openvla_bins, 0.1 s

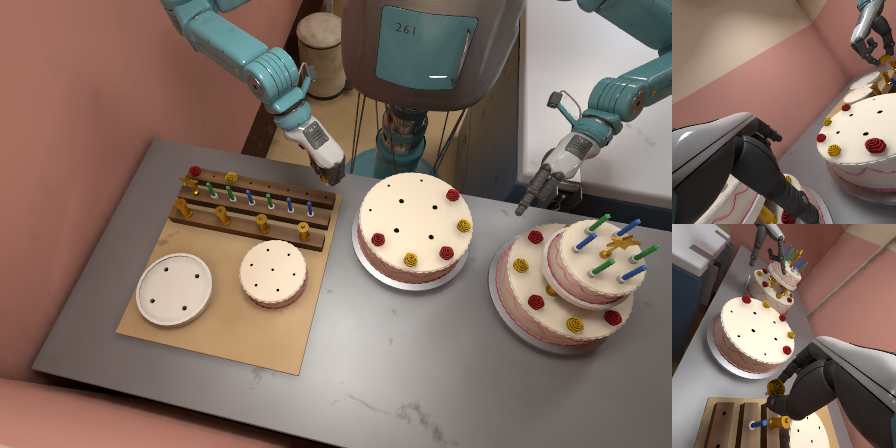R -19 -96 793, 0 45 89, 71 63 -32, 12, tips 15 27 124, 15 63 125, 6 45 63. L 357 -48 751, -35 68 64, 52 -43 74, 71, tips 15 12 123, 15 -104 124, 6 -44 75. Base. Camera 842, 0 -45 -89

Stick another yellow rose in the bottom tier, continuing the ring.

145 135 125 128 128 128 0 128 128 128 128 128 128 128 128 128 128 128 128 128 128 128 189 128 128 128 128 128 128 128 128 128 128 128 128
